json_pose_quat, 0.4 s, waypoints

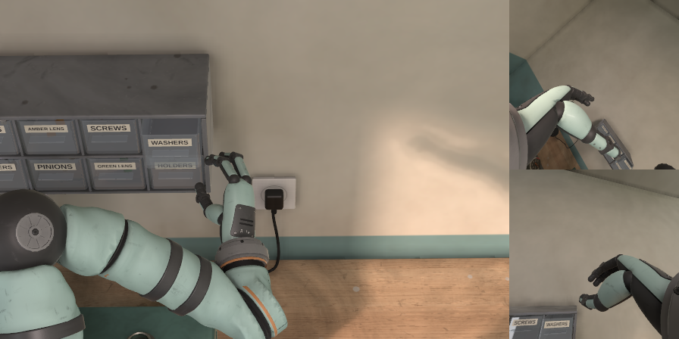R 231 -602 1473, 95 -24 -20, 1 -63 78, 26, tips 13 20 104, 18 58 105, 4 59 105. L 268 103 1578, 10 -98 16, -99 -10 3, 81, tips 13 10 103, 18 -89 104, 3 -89 105. Camera -377 -83 2245, 51 -51 -69, -71 -70 -1
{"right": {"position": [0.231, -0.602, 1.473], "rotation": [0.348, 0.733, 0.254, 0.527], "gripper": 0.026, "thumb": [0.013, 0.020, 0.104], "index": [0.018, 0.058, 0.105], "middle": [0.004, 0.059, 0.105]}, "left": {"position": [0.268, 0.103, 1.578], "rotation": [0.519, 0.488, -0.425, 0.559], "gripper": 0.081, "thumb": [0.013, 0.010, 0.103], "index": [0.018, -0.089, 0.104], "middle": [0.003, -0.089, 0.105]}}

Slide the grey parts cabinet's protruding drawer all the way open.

{"right": {"position": [0.309, -0.616, 1.423], "rotation": [0.519, 0.689, 0.325, 0.387], "thumb": [0.013, 0.019, 0.104], "index": [0.018, 0.059, 0.105], "middle": [0.004, 0.059, 0.106]}}
